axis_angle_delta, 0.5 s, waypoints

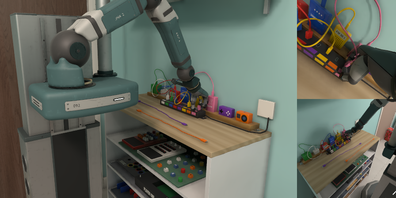R 12 627 27, -8 5 -100, 6 100 5, 9, tips 18 30 106, 18 64 108, 6 45 63. Base. Camera 813 -273 376, -78 58 -24, 60 80 1

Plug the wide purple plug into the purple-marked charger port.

position: 0.9 -0.6 5.0; rotation: 0.12 -0.99 -0.11 0.6; gripper: 0.9; thumb: 0.0 0.1 0.0; index: 0.0 0.0 0.0; middle: 0.0 0.0 0.1
